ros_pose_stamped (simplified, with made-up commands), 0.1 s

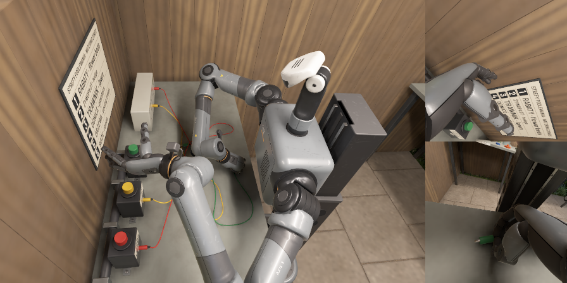R 190 -140 4, -2 -35 -94, -97 25 -7, 0, tips 16 36 107, 24 51 109, 6 44 68, -13 40 60. L 547 96 415, 52 -85 8, -80 -46 39, 96, tips 17 13 122, 29 -106 123, 6 -107 125, -18 -107 121. Base. Camera 352 567 931, -5 -68 -73, -100 1 6
right_pose: {position: {x: 0.1902, y: -0.1397, z: 0.0043}, orientation: {x: 0.598, y: -0.782, z: 0.135, w: 0.115}}
right_gripper: {position: 0.0000}
right_thumb: {thumb_x: 0.0158, thumb_y: 0.0363, thumb_z: 0.1073}
right_index: {index_x: 0.0243, index_y: 0.0510, index_z: 0.1090}
right_middle: {middle_x: 0.0056, middle_y: 0.0436, middle_z: 0.0681}
right_ring: {ring_x: -0.0133, ring_y: 0.0404, ring_z: 0.0601}
left_pose: {position: {x: 0.5472, y: 0.0961, z: 0.4146}, orientation: {x: 0.648, y: -0.206, z: 0.557, w: 0.477}}
left_gripper: {position: 0.0960}
left_thumb: {thumb_x: 0.0168, thumb_y: 0.0127, thumb_z: 0.1219}
left_index: {index_x: 0.0291, index_y: -0.1060, index_z: 0.1235}
left_middle: {middle_x: 0.0056, middle_y: -0.1069, middle_z: 0.1246}
left_ring: {ring_x: -0.0180, ring_y: -0.1070, ring_z: 0.1210}
base: {forward: 0.0000, left: 0.0000, turn_left: 0.000}

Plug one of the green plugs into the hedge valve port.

right_pose: {position: {x: 0.1903, y: -0.1397, z: 0.0222}, orientation: {x: 0.598, y: -0.782, z: 0.136, w: 0.115}}
right_thumb: {thumb_x: 0.0189, thumb_y: 0.0463, thumb_z: 0.1023}
right_index: {index_x: 0.0233, index_y: 0.0411, index_z: 0.1029}
right_middle: {middle_x: 0.0056, middle_y: 0.0435, middle_z: 0.0659}
right_ring: {ring_x: -0.0133, ring_y: 0.0415, ring_z: 0.0571}
left_pose: {position: {x: 0.5471, y: 0.0961, z: 0.4147}, orientation: {x: 0.648, y: -0.206, z: 0.557, w: 0.477}}
